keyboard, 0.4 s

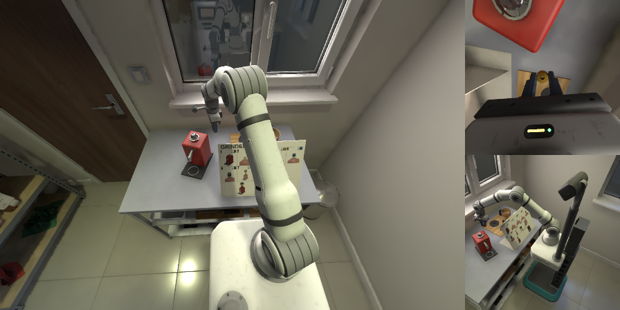R -100 595 658, 0 100 0, -33 0 94, 24. Base. Camera 1600, 0 78 62, 100 0 0

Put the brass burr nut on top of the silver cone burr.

> a30 r33 s20 q39 x8
